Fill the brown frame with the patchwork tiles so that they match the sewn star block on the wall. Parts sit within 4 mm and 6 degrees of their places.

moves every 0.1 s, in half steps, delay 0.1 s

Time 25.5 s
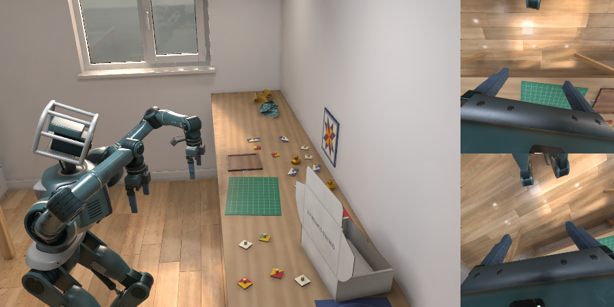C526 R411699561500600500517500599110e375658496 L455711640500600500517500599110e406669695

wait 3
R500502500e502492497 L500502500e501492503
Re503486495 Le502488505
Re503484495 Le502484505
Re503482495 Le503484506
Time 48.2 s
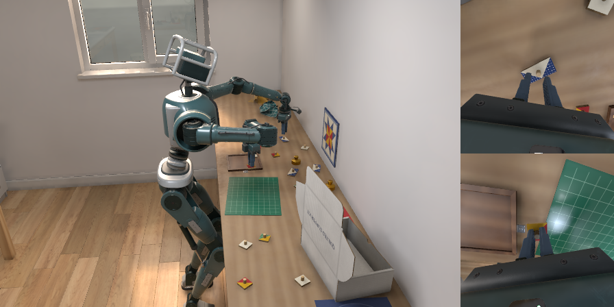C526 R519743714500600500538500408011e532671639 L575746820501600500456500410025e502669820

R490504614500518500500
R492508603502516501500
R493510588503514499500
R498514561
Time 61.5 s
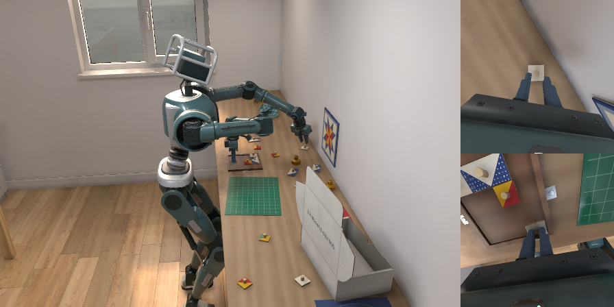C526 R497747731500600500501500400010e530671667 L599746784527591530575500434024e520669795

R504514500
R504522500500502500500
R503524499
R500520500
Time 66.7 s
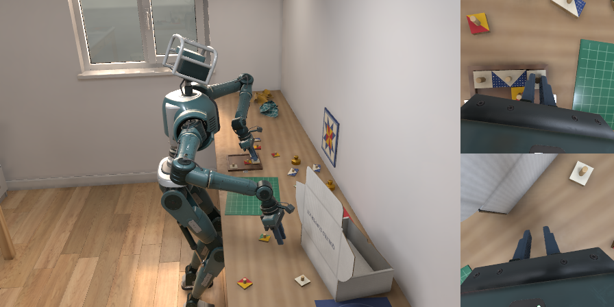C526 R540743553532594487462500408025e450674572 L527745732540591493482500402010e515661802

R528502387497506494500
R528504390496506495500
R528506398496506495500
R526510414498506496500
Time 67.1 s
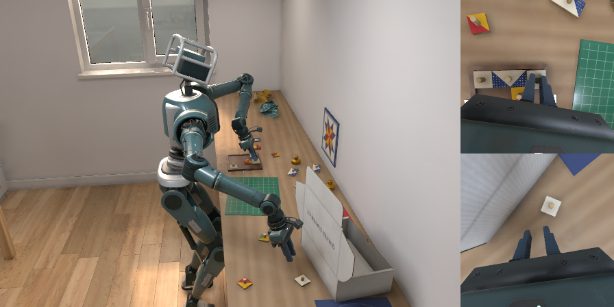C526 R546743530535592484458500409025e461671572 L527745732540591493482501402010e515661802

R517516441498504496500
R514516467
R506510485
hold
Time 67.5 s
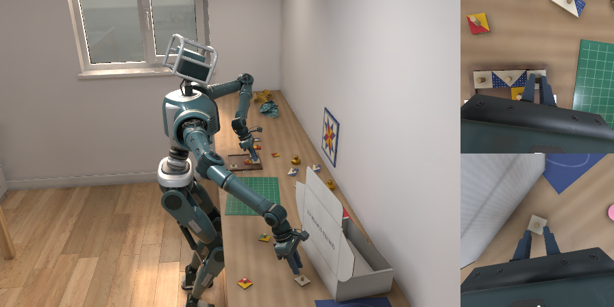C526 R550746519536591482456500410025e475671574 L527745733540591493482501402010e515661802

hold
hold
hold
L500508500
L502514501
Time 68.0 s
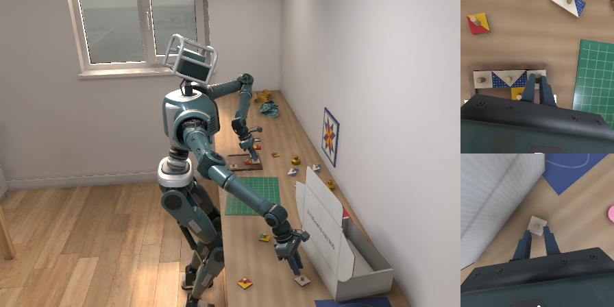C526 R550746519536591482456500410025e476671575 L527745733540591493482501402010e515661802

L502520501
L502522501
L500522500
L500516500
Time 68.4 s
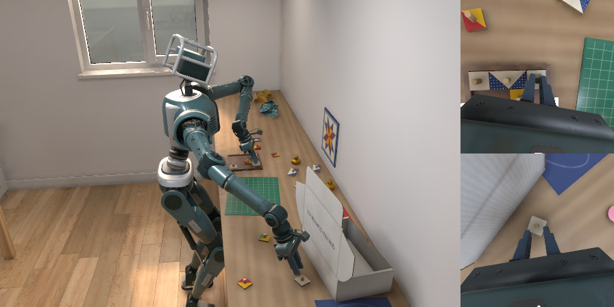C526 R550746519536591482456500410025e476671575 L527750733540591493482501402010e516664802

L500512500
L500508500
L503504499
hold
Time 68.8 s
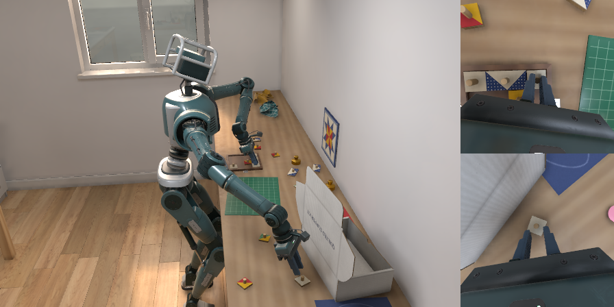C526 R550746519536591482456500410025e476671575 L527752733540591493482501402010e516666802

hold
hold
R504508500 L502500501500500500515
R512516500
R515526497
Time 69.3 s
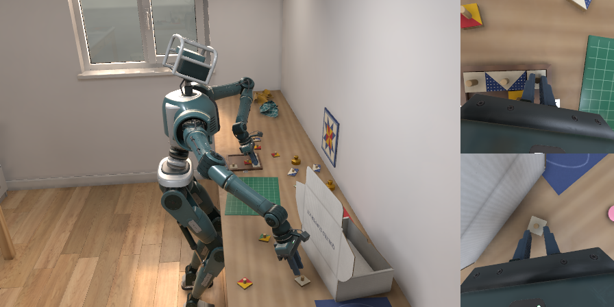C526 R550746519536591482456500410025e476671575 L528752733540591493482501402015e516666802

R516530495 L498498499
R513528494 L496492500
R509522496500500500475 L492480502
R504512498 L485464505e493470508
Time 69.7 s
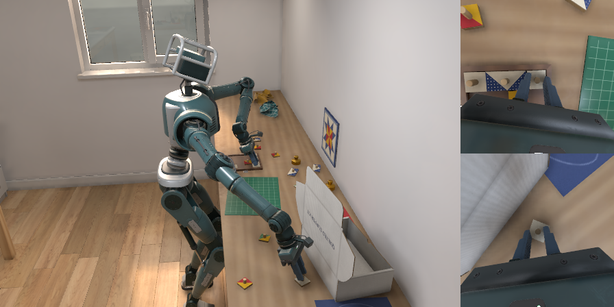C526 R553752518536591482456500410025e484675578 L528751733540591493482501402025e516666802

L484452507501500503500
L508456523503500511500
L538468538504500521500
R500500500 L564482550504502525500
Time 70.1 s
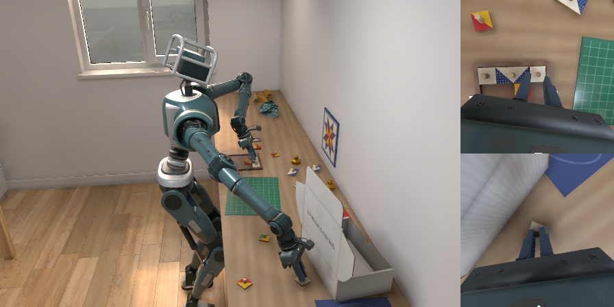C526 R554754518536591482456500410010e485677578 L526743735537593494482501402025e513658805

R500498500 L575490554504502530500
R497490501 L579494556506502531500
R491480504 L577494555506502531500
R483460509 L566494549506502526500
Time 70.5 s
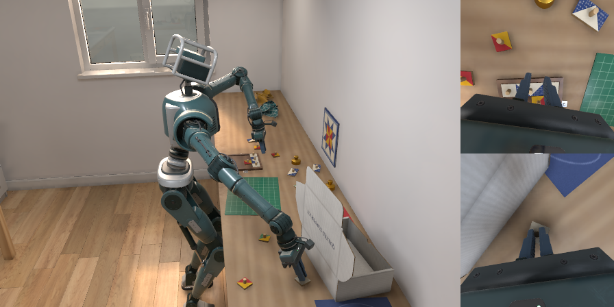C526 R554753518536591482456500410010e485676578 L541740746518598497481500402025e508653811

R473448515 L555494541504502521500
R458450529 L539496529503502515500e509500489
R445466545 L524498518501502510500
R433480561 L511498509
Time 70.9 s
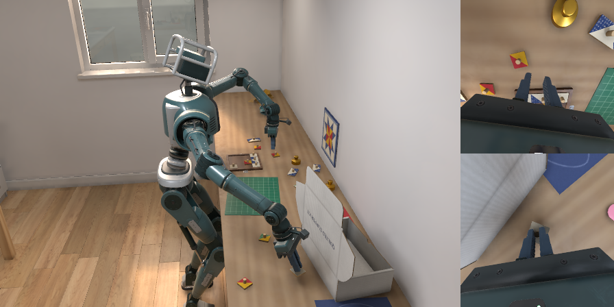C526 R548744521536591482456500410010e471671573 L552739754502600499480499402025e509654810

R425488570
R421492575 L500500500
R421492575502500501500
R418494575
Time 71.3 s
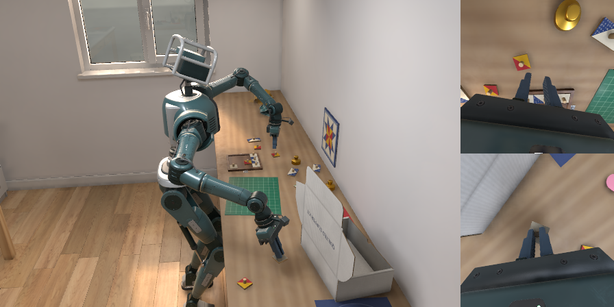C526 R533741535537591481455500411010e445675573 L554739756500600499480499402025e510654809

R420494576e404510528
R420496576e407512534
R421496575
R427496567
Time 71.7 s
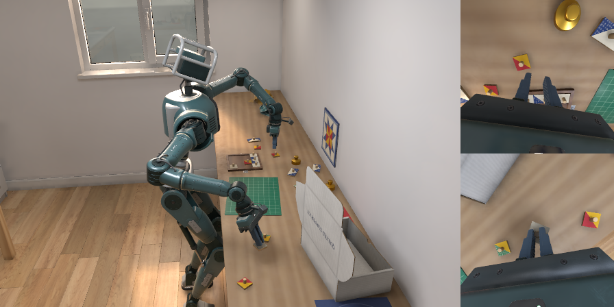C526 R517739550536591481455500411010e425677578 L554739755500600499480499402025e510654809

R441496556
R457500540
R475500525500500500500
R489500512
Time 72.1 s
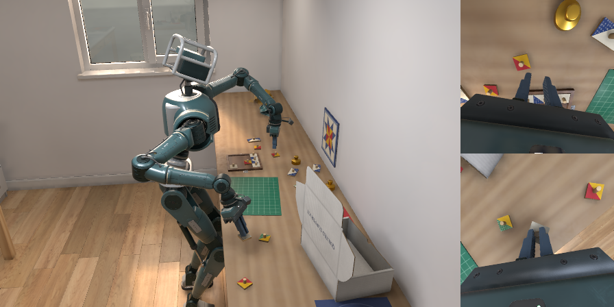C526 R504738562536591482455500411010e412676585 L554739756500600499480499402025e510654809

R495500504
hold
hold
hold
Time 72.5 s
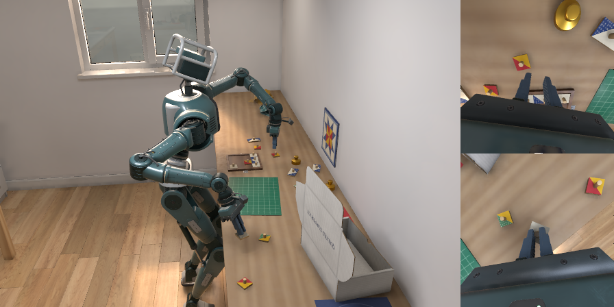C526 R503738563536591481455500411010e410676587 L554739755500600500480500402025e510654809

hold
B499501505
B496501518
B490500537
B485500553
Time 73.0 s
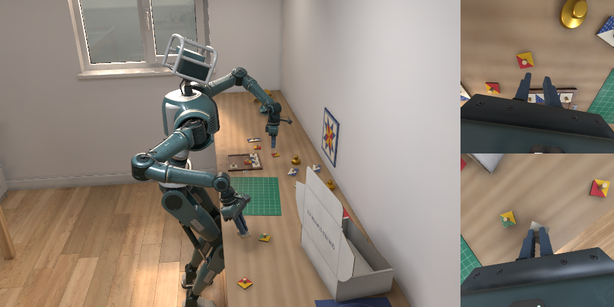C526 R506738565537591483458500409010e412676586 L551739759500600500483500402025e507654811

B482500563
B482500563
B484500557
B488500542
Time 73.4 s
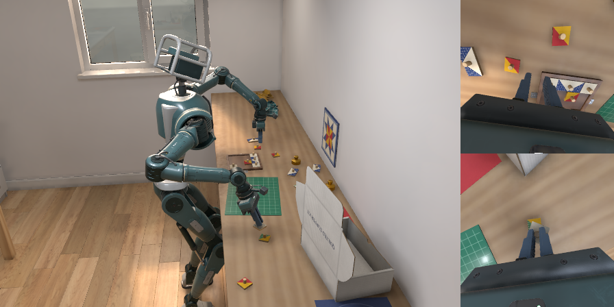C526 R523738579539591489474500403010e425676583 L533739777500600499500499400025e482654820

B494500523
hold
hold
hold
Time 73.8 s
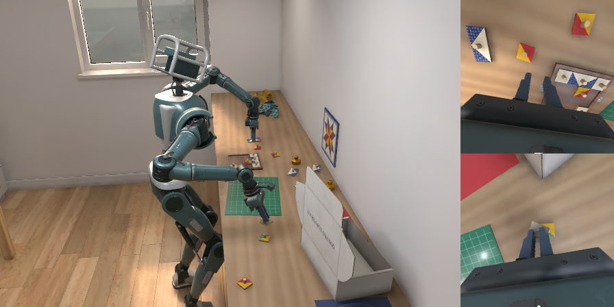C526 R528738584540591492480500402010e432676582 L526739783500600499506499400025e469654823

hold
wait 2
R500496512501496503500 L506506510
R501490526500492504500 L513512521
R505482551501486507500 L522522538
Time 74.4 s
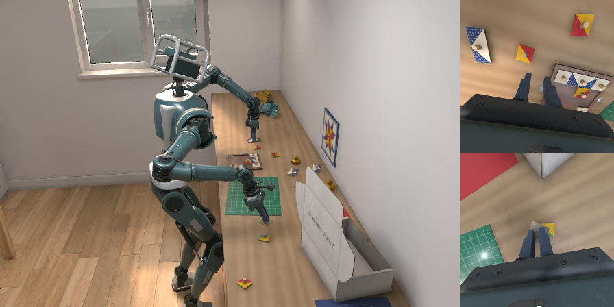C526 R528738584539592492481500402010e432676582 L527739783500600500506500400025e470654823

R507478573501480510500 L528530548
R514476593503478511500e552494486 L523530541
R518476607501478510500e564498484 L513526526
R522478611501480507500e578498484 L506514510
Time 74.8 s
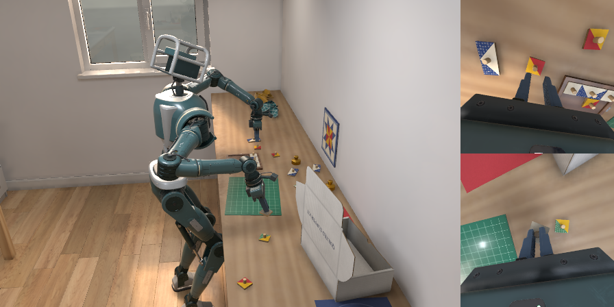C526 R529734598534594497493500400010e439674579 L531744791500600499506499400025e471659823

R520482610501482507500e586496487
R519486612502484505500e594496492 L502500501
R515490612500486504500
R511494614501488503500
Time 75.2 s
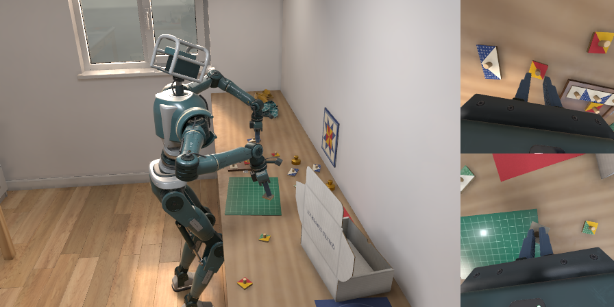C526 R534730621530595502507500400010e456673577 L532746793500600499506499400025e471659823

R508494615501488503500
R504496615501488503500
R499498615500490500500
R493502613500492500500
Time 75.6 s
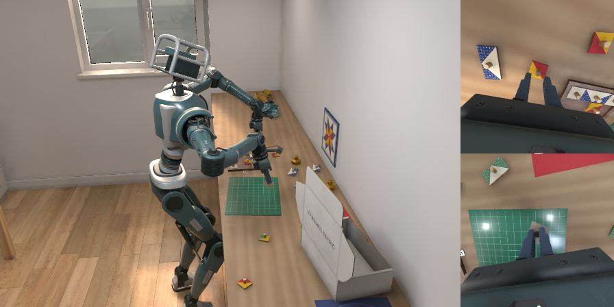C526 R536728645527596504515500401010e481670580 L532746793500600500506500400025e471660823

R489502613501492498500
R483504615503492499500
R480506613503494499500e609492587
R475508612501494498500e606490604
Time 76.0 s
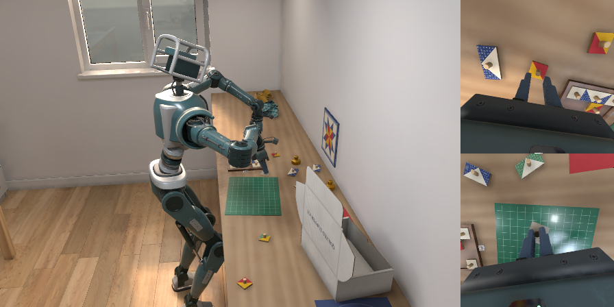C526 R533729669528596505521499402010e506668592 L532746793500600500506500400025e471659823

R470510609502494497500e594492613
R466512609502494497500e583506621
R462510607502494497500e570510627
R459512605502494497500e558514632
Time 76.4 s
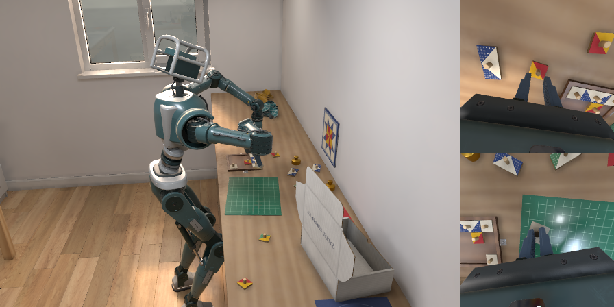C526 R528731692529595507525500403010e526667615 L532746793500600500506500400025e471660823

R456512606502492497500e542510632
R452514604502492497500
R451514603502492497500
R449516602502490497500
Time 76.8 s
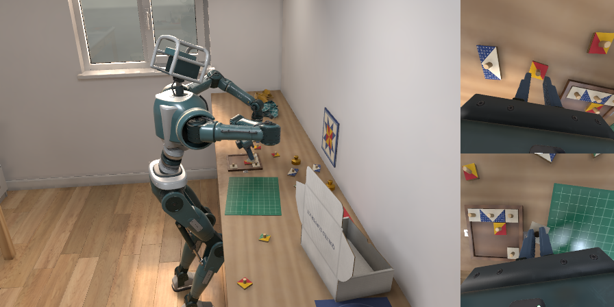C526 R519734714532594509529499404010e536670643 L532746793500600500506500400025e471660823

R447516601503488495500
R447516601503486495500e482518621
R447516601505484496500e476510611
R446518603504478498500
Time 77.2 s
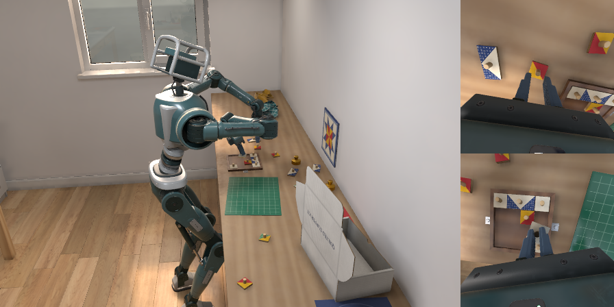C526 R508737735534593513537499407010e535675669 L532746793500600500506500400025e471660823

R448516599503474495500
R455516587503472495500
R465518570504472498500
R480522544503480499500
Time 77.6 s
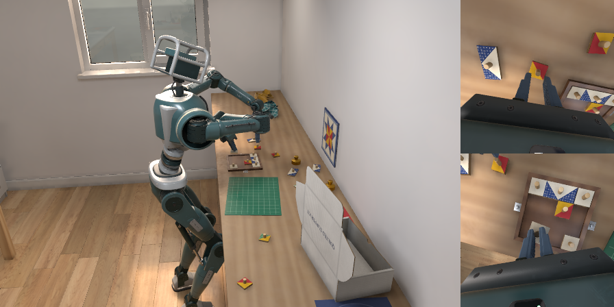C526 R498741755534592520552499414010e528677689 L532746793500600499506499400025e471660823

R491524520503490499500
R497516505
R499506502500498500500
R500500500
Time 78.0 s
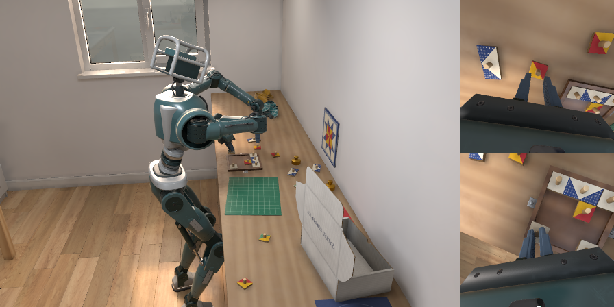C526 R495745761533591524559500420010e526679693 L532746793500600500506500400025e471660823

hold
hold
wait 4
R501500498 L499500497
hold
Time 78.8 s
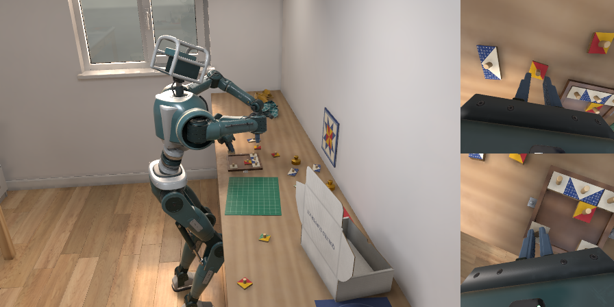C526 R495745761532591524560500420010e526679693 L532746793500600499506499400025e471660823

L501500498
R498500499
hold
R500502500
R503508499
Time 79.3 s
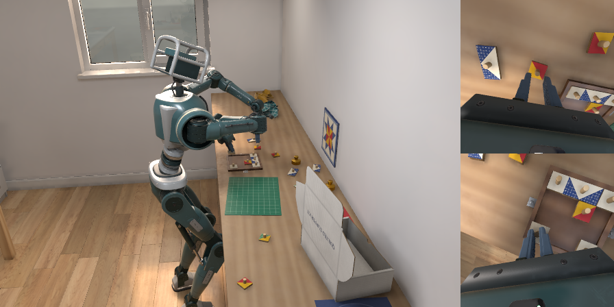C526 R495745761532591524560500420010e526679693 L532746792500600499506499400025e471660823

R504516498500502500500
R504524498
R503526499500502500500
R502524501
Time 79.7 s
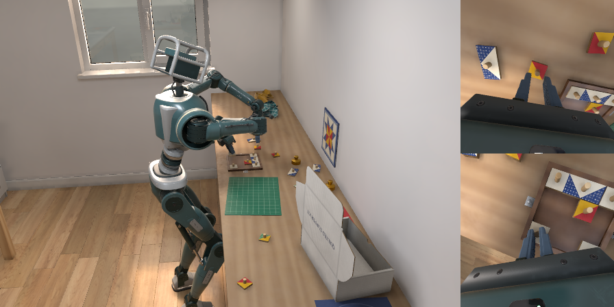C526 R496748760533591524559500419010e526681692 L532746792500600499506499400025e471660823

R500518500
R500514500
R499508502
R496504502
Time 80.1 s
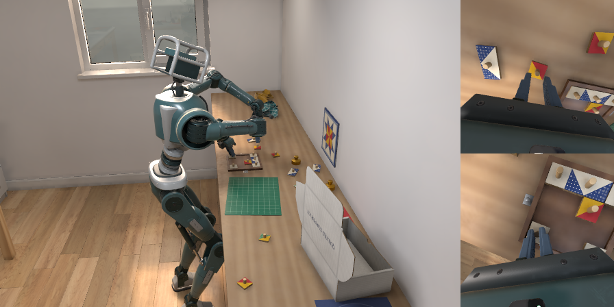C526 R496752760533591524559500419010e525683692 L532746792500600499506499400025e471660823

R495502504
R496500502
hold
hold
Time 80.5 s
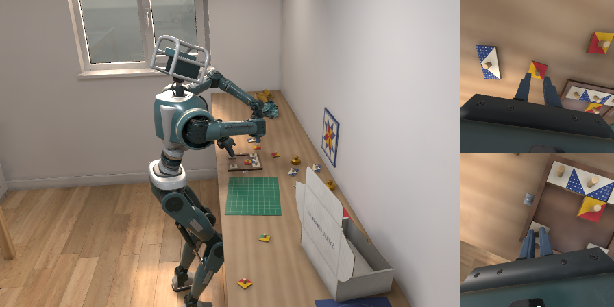C526 R495752761533591523559499419010e525684693 L532746792500600499506499400025e471660823

R497500501502500501515 L500506500
L500514500502500501500
L500528500
R500498500 L502534501
R497488498 L502532501
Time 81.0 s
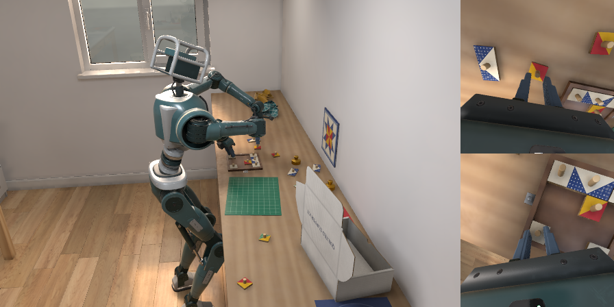C526 R495752761533591524559500419025e525684693 L532749792500600500506500400025e472661822

R492476493 L500522500501500498475
R490458485
R497446477497498501500
R530458467495492504500e528466454 L500500500
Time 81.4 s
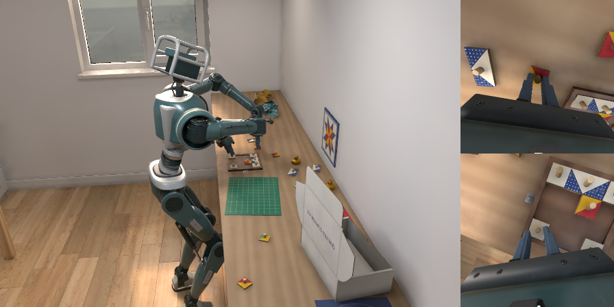C526 R493748760533591524559500419025e525682693 L532754792500600501506501400013e473664822

R567482455492486509500e541468420
R591498448491484511500
R597502447491484511500 L502498501
R599502448490484510500 L500490500
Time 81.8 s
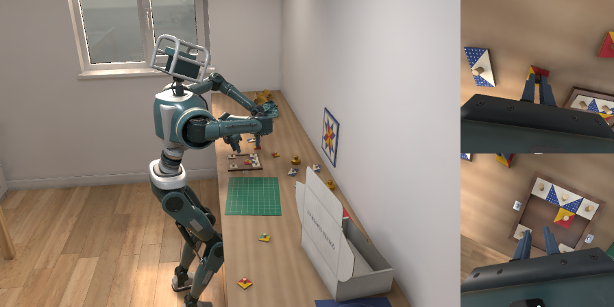C526 R505742751526594522565500424025e532676679 L533754792500600501506501400010e473664822

R599502448490484510500 L500476500
R600502446490482510500 L498456496
R600502446490482510500 L495444488500498500500
R600502446488484509500 L483454461499496502500
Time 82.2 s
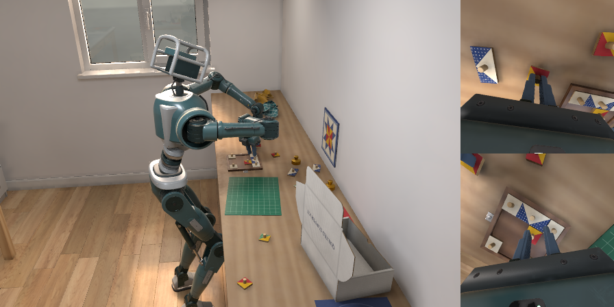C526 R525743740516597518574501432025e536673660 L532749792500600501506501400010e472661823

R600502446489484507500 L472474431499496502500e510474487
R600504446489482507500 L462490409500496500500e519476479
R601504444487482506500 L460496401500494500500
R600502446487482506500 L458502400500494500500
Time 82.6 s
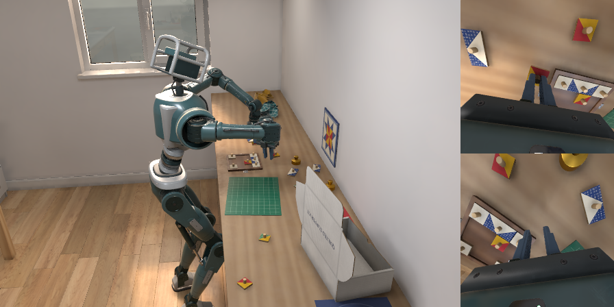C526 R546743729508599512581501442025e536672649 L527743780500600501509501400010e473656821

R599504448487484506500 L458504400499494502500
R589508452489484507500 L462508409499494502500
R577512458490486506500 L467512424
R551516471492490502500 L480514450498496499500
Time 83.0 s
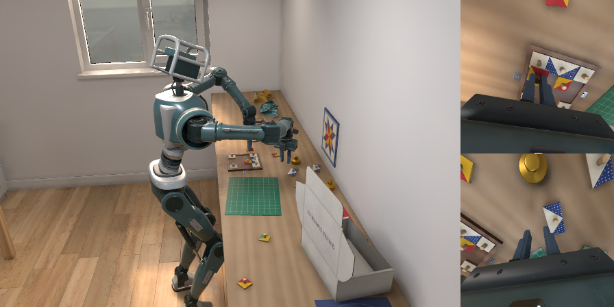C526 R566744718501600504587501451025e536673648 L519743760500600501513501401010e480654813

R530516483 L489514471
R513512494498498499500 L495510488
hold
hold
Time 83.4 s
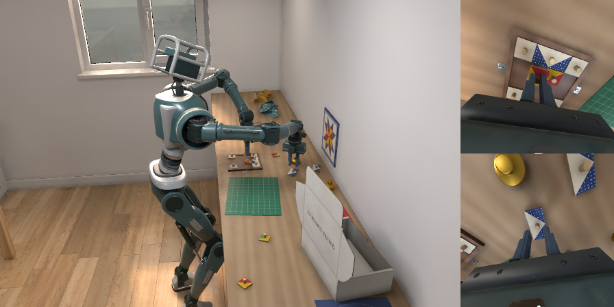C526 R574747713500600500589501455025e536675651 L516746752500600500515500401010e483655810

hold
hold
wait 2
L497506501
L496514502
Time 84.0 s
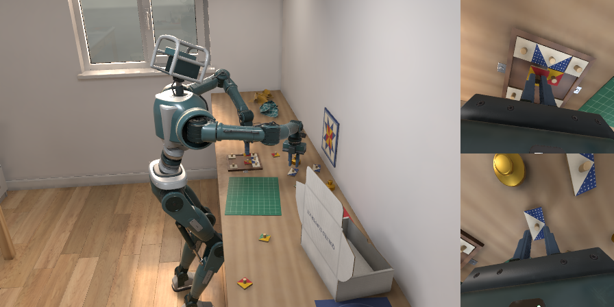C526 R574747713500600500589500455025e536675651 L516746752500600500515500401010e483655810

L495522502500502500500
L496524502
L497522501
L500518500e507504492
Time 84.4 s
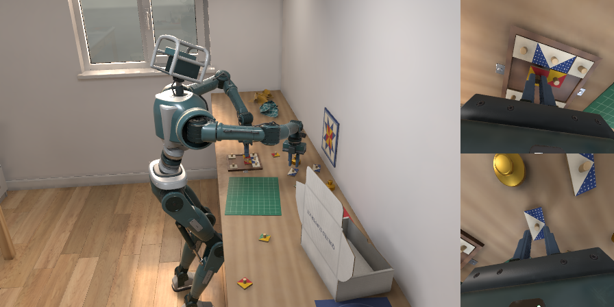C526 R574747713500600500589500455025e536675651 L515750753500600500514500401010e483658810

L500512500
L503506499
L504504498
L506502497
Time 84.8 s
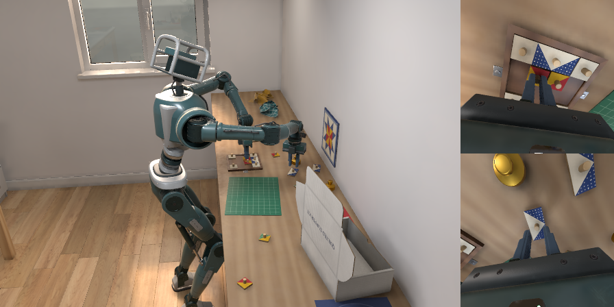C526 R574747713500600500589500455025e536675651 L515753753500600500514500401010e484658809

hold
hold
hold
R499506502 L500502500500500500515
R499514502
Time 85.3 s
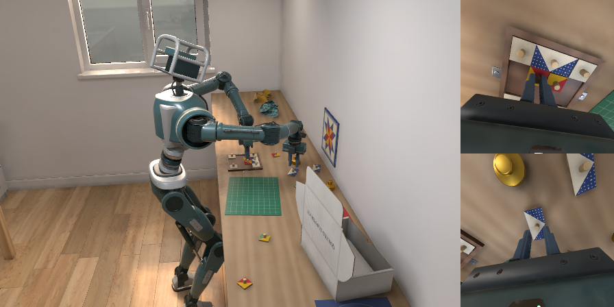C526 R574747713500600500589500455025e536675651 L516753752500600500514500401010e485659808

R499526502
R502532501 L500498500
R500530500 L500488500
R500522500500500500475 L500476500
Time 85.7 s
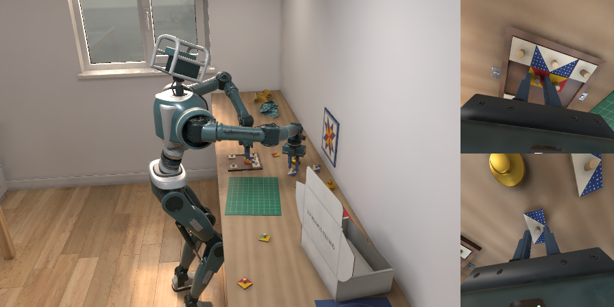C526 R574751714500600500589500455025e536677652 L516753752500600500514500401025e485659808

R500510500 L502456505
L504446518500498500500
L511458550500496500500
L515482582502494501500
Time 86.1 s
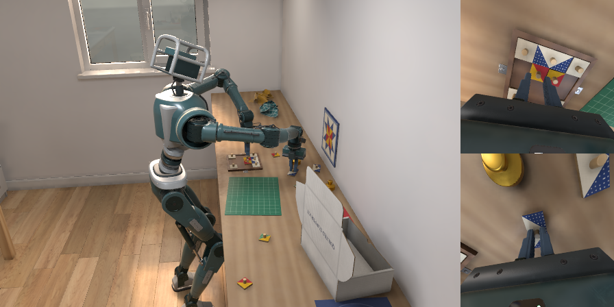C526 R574754714500600500589500455011e536679652 L516745754501600500515500401025e482654811

L521496604499492502500
L521500609499492502500
R500490500 L520502610500492500500
R500476500 L521502609502492501500e458504534
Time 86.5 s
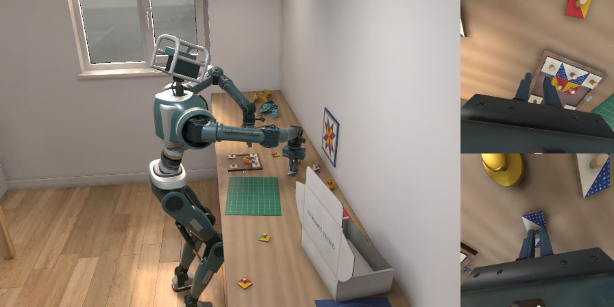C526 R574754714500600500589500455010e536679652 L520742773500600500520500402025e472654821

R498454503 L521502609500492500500e465502526
R491442508500504500500 L523500610500490500500e466506524
R468452523500516500500 L521500609501490498500
R445472540500528500500 L521504609503492499500
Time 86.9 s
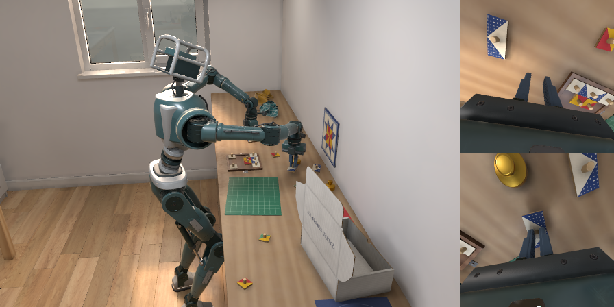C526 R573746714500600500589500455010e536675651 L524743796499600500526500403025e464656827

R429490552499534502500e501488523 L519508596502494501500
R424498556499536502500e501488535 L516512581500494500500
R422502559500538500500 L512514555
R421502558500538500500 L505516532
